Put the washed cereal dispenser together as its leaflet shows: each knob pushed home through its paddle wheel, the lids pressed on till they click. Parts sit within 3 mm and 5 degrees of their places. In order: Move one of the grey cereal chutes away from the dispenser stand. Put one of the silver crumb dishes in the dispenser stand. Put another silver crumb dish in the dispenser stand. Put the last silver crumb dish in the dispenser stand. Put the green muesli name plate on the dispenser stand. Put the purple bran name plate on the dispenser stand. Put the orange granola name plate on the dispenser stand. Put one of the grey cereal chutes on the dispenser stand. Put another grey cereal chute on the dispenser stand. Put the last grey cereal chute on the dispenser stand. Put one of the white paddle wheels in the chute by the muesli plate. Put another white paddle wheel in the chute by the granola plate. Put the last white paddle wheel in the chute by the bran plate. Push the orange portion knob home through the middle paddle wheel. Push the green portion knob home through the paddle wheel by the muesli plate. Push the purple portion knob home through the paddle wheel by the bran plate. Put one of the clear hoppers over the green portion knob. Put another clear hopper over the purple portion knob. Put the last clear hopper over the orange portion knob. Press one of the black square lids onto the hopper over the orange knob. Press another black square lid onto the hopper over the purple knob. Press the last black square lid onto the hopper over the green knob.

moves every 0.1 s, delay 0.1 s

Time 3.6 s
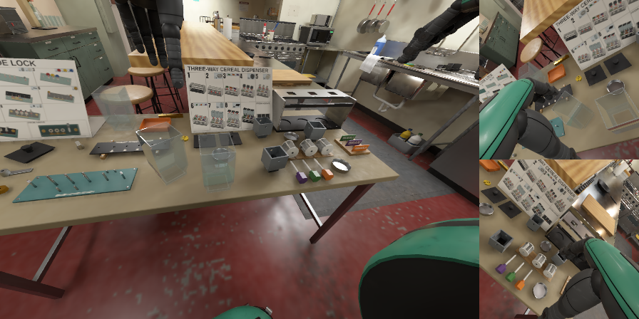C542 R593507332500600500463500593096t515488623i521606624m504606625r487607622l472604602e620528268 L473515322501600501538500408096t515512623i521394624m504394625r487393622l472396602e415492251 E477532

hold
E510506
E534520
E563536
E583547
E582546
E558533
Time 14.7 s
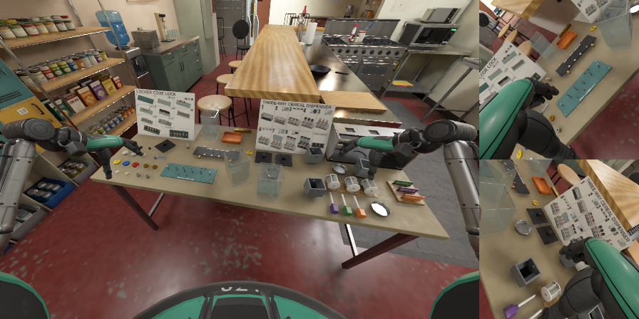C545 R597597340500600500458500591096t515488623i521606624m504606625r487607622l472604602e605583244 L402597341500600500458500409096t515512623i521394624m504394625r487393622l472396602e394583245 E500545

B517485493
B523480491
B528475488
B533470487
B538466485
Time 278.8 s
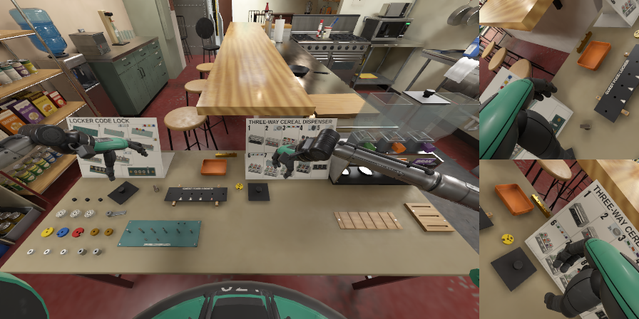C546 R538611346500600497462502592040t515519624i524574625m506575625r490540566l479539560e612555268 L401602343500600500457499410096t515517620i521389621m504389623r488388619l472391599e373550240 E500545

R489517505
R481535509501500500500
R477546511
R478546512
R478545512501501500500
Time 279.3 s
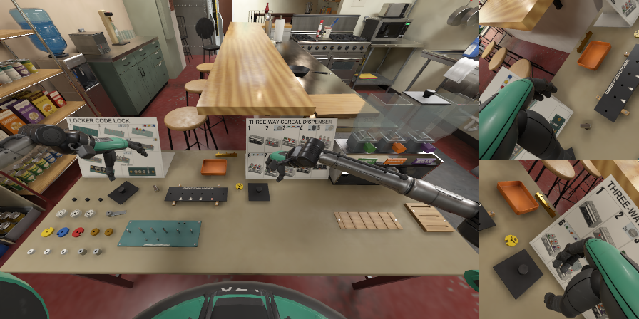C546 R532622349500600498461502592040t515519624i524574625m506575625r490540566l479539560e606561272 L402602343500600500457499410096t515517620i521389621m504389623r488388619l472391599e374550240 E500545

R479544510
R484539506
R491533503e485512503
R497520501
hold
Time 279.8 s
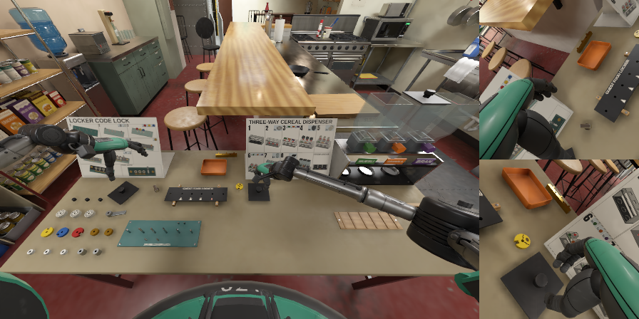C546 R523643353500600498462502593040t515519624i524574625m506575625r490540566l479539560e595571276 L402602343500600499457499410096t515517620i521389621m504389623r488388619l472391599e374550240 E500545

hold
R500499500501500500500
hold
hold
R495506501
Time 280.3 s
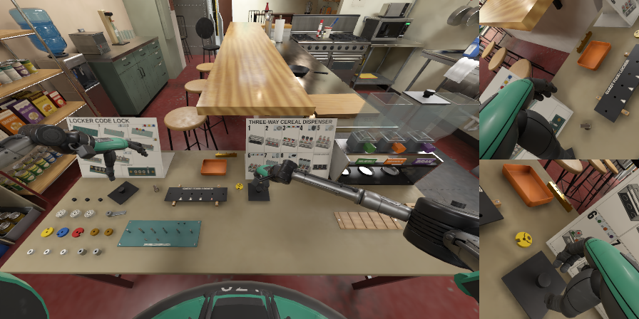C546 R523645353500600499462501593040t515519624i524574625m506575625r490540566l479539560e594572276 L401602343500600499457499410096t515517620i521389621m504389623r488388619l472391599e374550240 E500545

R492512501500500501500
R493515500
R498516500
R499517500
R500516500
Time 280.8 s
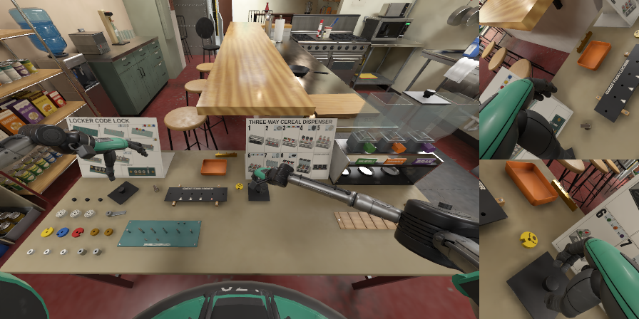C546 R521651353499600499462501593040t515519624i524574625m506575625r490540566l479539560e591575276 L402602343500600499457499410096t515517620i521389621m504389623r488388619l472391599e374550240 E500545

R500510500
hold
hold
Rt500503500i500498500m500497500
Rt500505500i500496500m500495500
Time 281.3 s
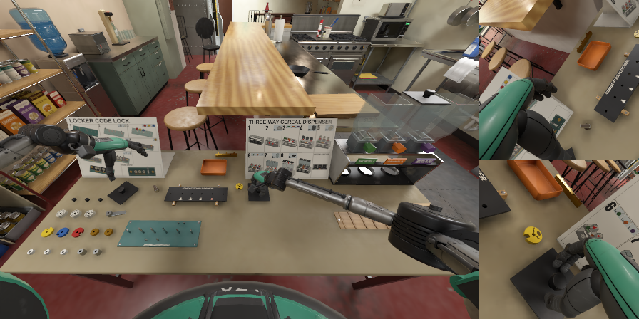C546 R521655353499600499462501593040t515519624i524574625m506574625r490540566l479539560e589576276 L401602343500600499457499410096t515517620i521389621m504389623r488388619l472391599e374550240 E500545

Rt500505500i500496500m500495500
Rt500504500i500496500m500495500
Rt500504500i500496500m500495500
Ri500496500m500495500
Rt500504500i500496500m500495500
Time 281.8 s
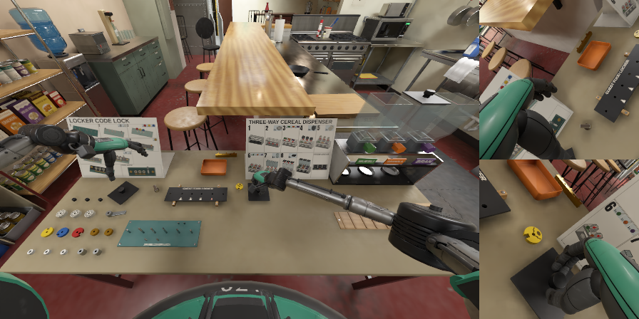C546 R521655353499600499462500593026t515526624i524568625m506566625r490540566l479539560e589576276 L401602343500600499457499410096t515517620i521389621m504389623r488388619l472391599e374550240 E500545

Rt500504500i500496500m500495500
Rt500499500i500496500m500499500
Ri500496500
Ri500496500
Ri500495500
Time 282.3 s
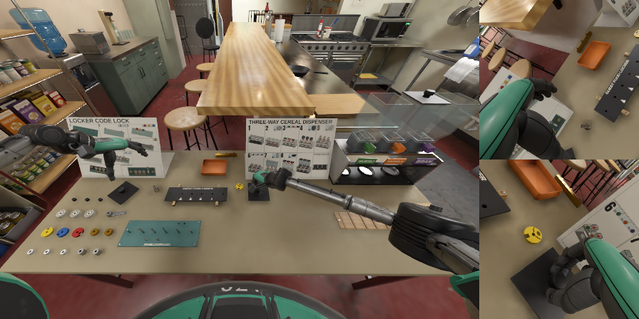C546 R521655353499600499462500593022t515526625i524562625m506563626r490540566l479539560e589576276 L401602343500600499457499410096t515517620i521389621m504389623r488388619l472391599e374550240 E500545

Rt500505499i500499500m500497499
Rt501510498i499499499m500495498r500501498l500500498
Rt500507499i499500499m500497499r500500497
Rt500507499i499498499r500500497l500500497
Ri500497499m500496499r500500497
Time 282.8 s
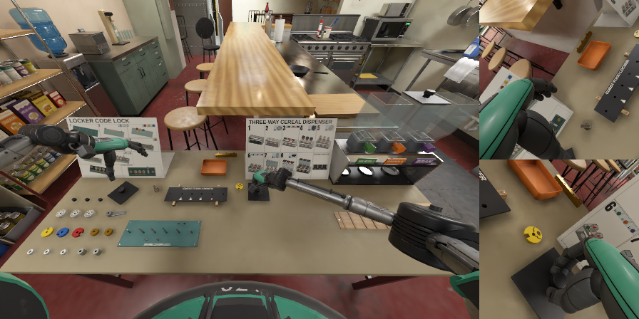C546 R521655353499600499462501593019t515528624i523562625m506562625r490540564l479539558e589576276 L401602343500600499457499410096t515517620i521389621m504389623r488388619l472391599e374550240 E500545

Rt500508498i500496499r500500497l501501498
Rr500500497l501501498
Rr500500497l500501498
Li501501501r500502500
Rr499501498l500500498 Lt500498501i501502501m501502500r500523502l500509505
